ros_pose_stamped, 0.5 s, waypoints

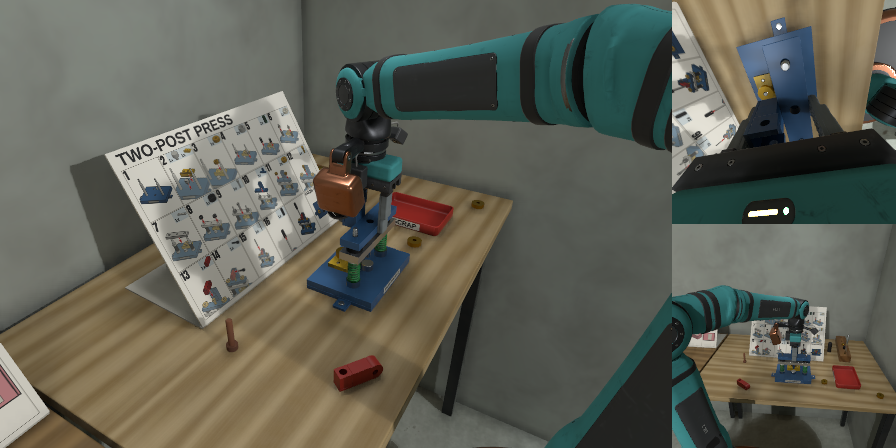R 369 -321 119, 0 0 -100, -96 27 0, 64. Camera 245 383 530, 20 -84 -51, -97 -24 1
pose: {position: {x: 0.3686, y: -0.3206, z: 0.1191}, orientation: {x: -0.604, y: 0.797, z: 0.001, w: 0.002}}
gripper: {position: 0.0638}

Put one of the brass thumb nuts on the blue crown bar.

pose: {position: {x: 0.3692, y: -0.3203, z: 0.1181}, orientation: {x: -0.604, y: 0.797, z: 0.002, w: 0.003}}
gripper: {position: 0.0788}
